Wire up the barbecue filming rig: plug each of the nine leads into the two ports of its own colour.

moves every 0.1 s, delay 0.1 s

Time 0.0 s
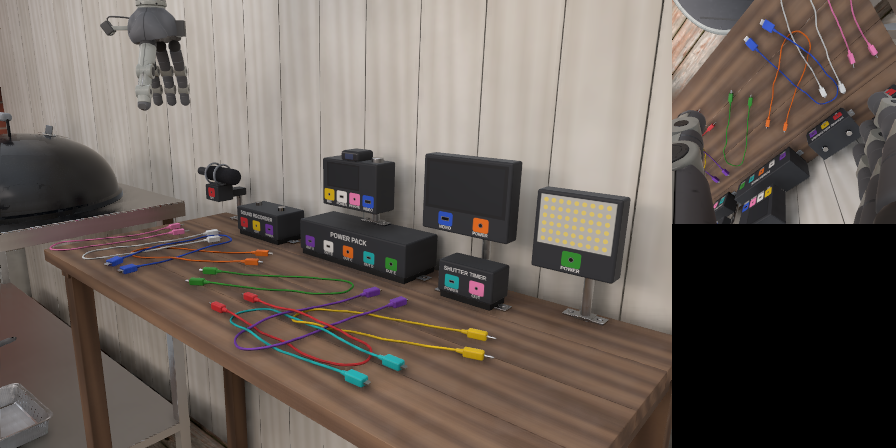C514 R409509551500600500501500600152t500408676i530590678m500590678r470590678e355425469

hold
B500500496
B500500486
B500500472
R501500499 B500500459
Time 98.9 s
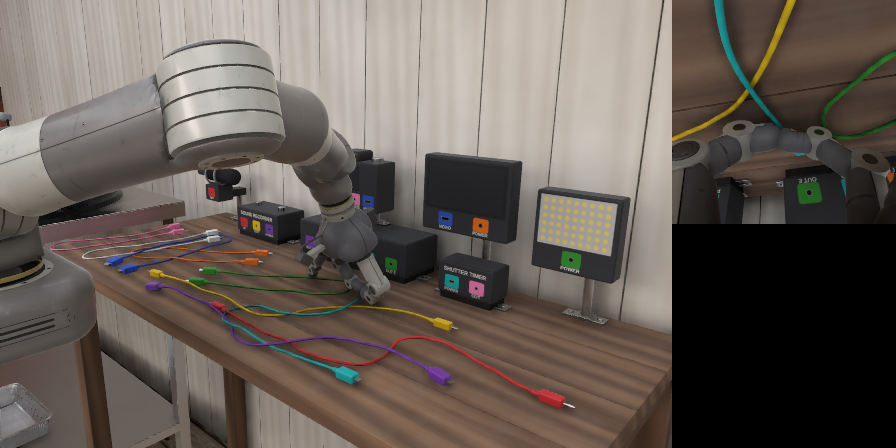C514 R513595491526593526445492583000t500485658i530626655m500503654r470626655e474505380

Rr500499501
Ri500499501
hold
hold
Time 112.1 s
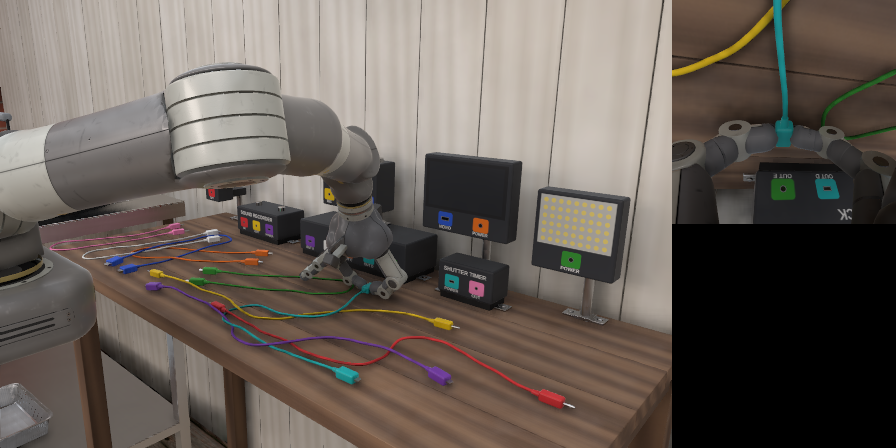C514 R516595495516593533420492560009t500482657i530626656m500515660r470625657e476510380

R500500500
R500500500
Rm500482490
Rt500505498m500491496r500501499
Rt500499500m500499500r500501500
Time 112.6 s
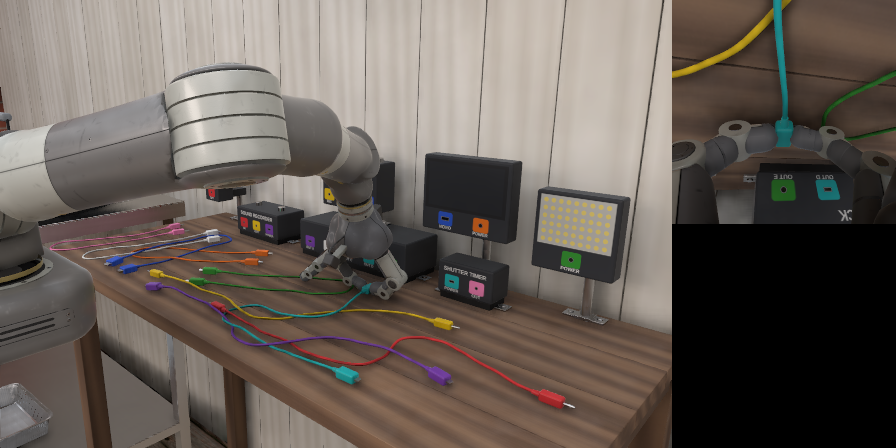C514 R516594495516593533420492560010t500482657i530626656m500515660r470625657e476510380

Rt500498500m500501500
Rt500497500m500502499
Rt500496500m500503499r500501499
Rm500503499
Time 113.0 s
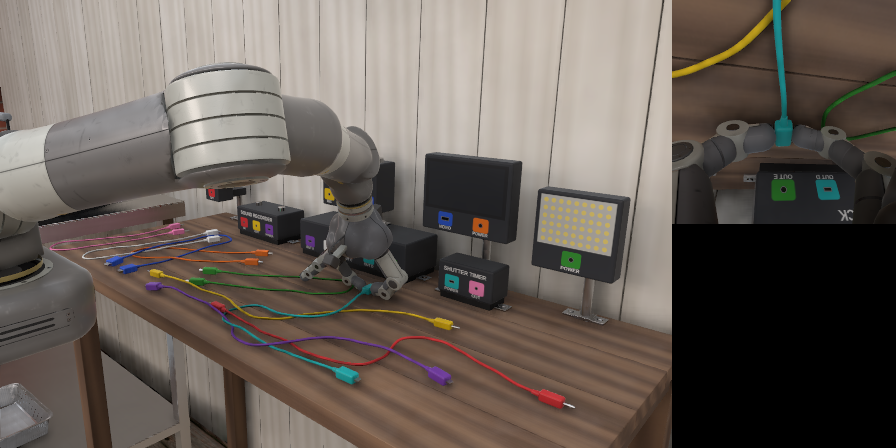C514 R516594495516593533420492560014t500480657i530626656m500517661r470623658e476510380

hold
Ri500499501m500502500
hold
Rt500500501
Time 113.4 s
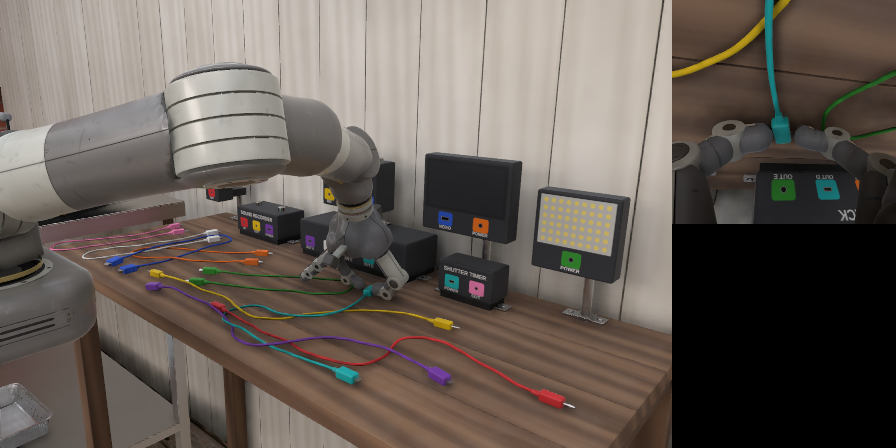C514 R516594495516593533420492560020t500477657i530626656m500520660r470623659e476510380

R500495500
R500488500r500502498
R500482499e497493499
R501479499e497493499
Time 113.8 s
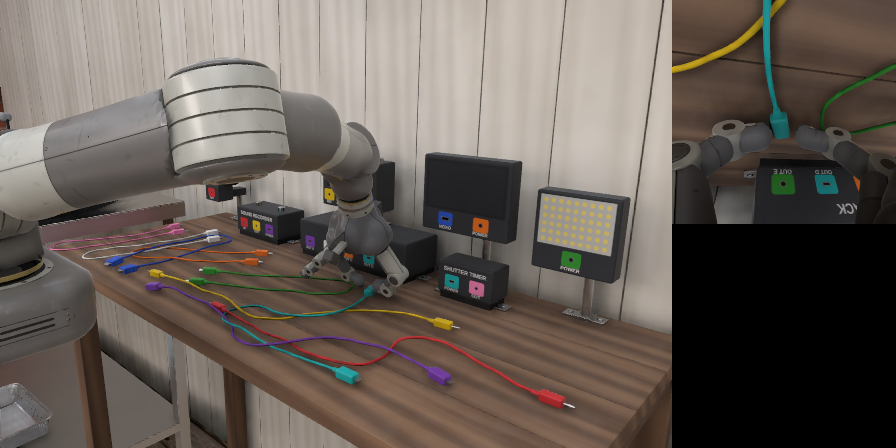C514 R516592495516593533420492560020t500477658i530625657m500521660r470623659e475508380

R501484499r500503497
R500493500
hold
hold
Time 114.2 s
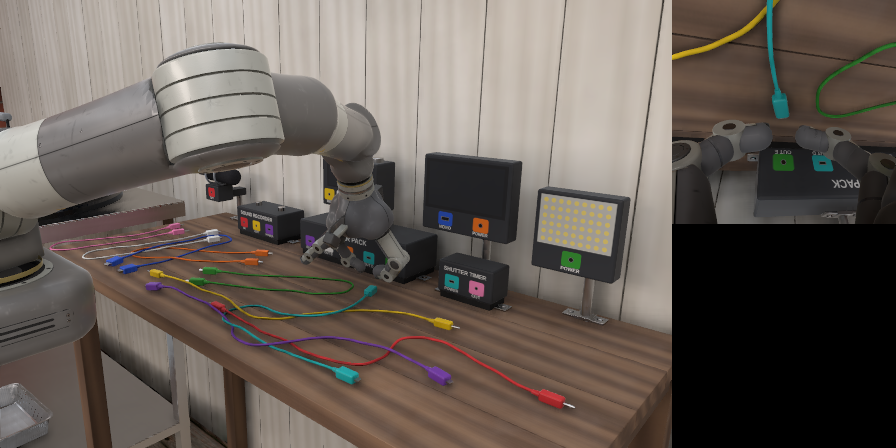C514 R516585495516593533420492560020t500477658i530625657m500521660r470622659e474506379

R500501499500499500500
R498508495500493500500
R496516492500486500500
R496519493500487500500
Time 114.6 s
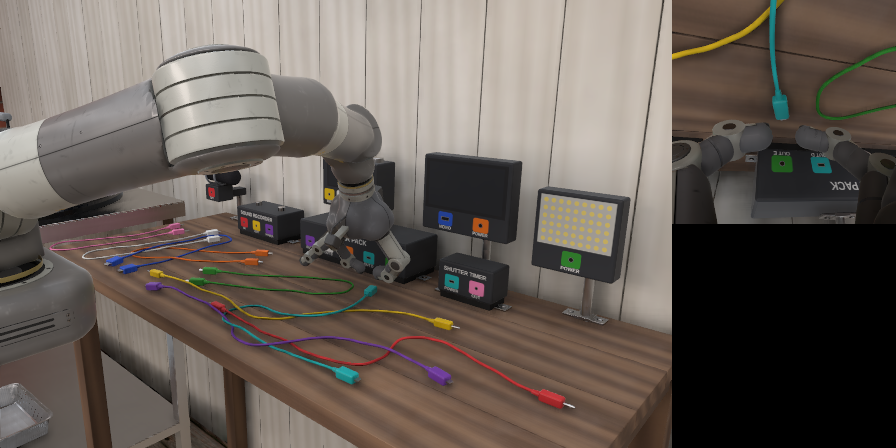C514 R516587494514593534417492556020t500477658i530625657m500521660r470622659e474507378

R498517495500493500500
R499513498500497500500e502510499
R499509499
R500505500
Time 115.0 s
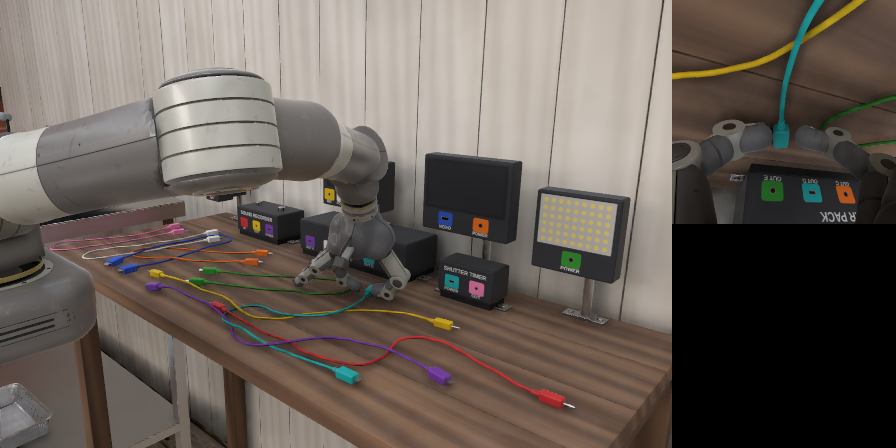C514 R515594492510593535411492544020t500477658i530625657m500521660r470622659e474512376

hold
R499502500
Rt500499501
Rt500503501m500495500r500502498
Rt500504501
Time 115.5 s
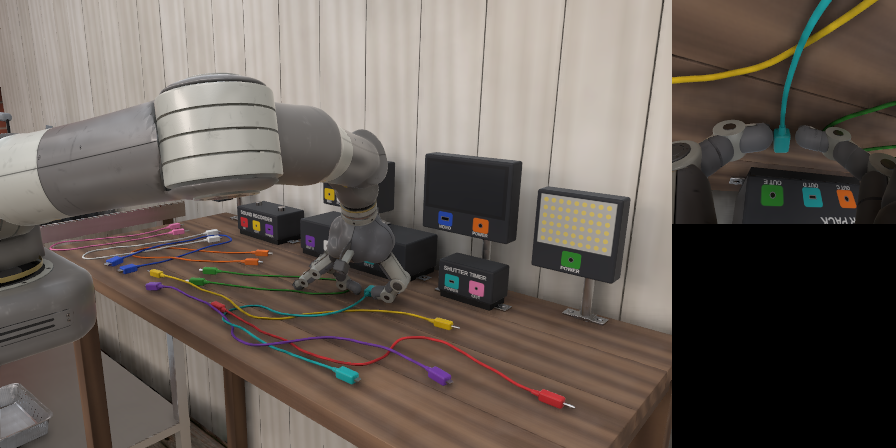C514 R515595492510593535411493544020t500477657i530625657m500521660r470622659e474512376

Rm500495500
Rt500504501m500494500r500503497
Rt500502498i500499501m500493496r500503497
Rt500512492i500496503m500478485r500500499
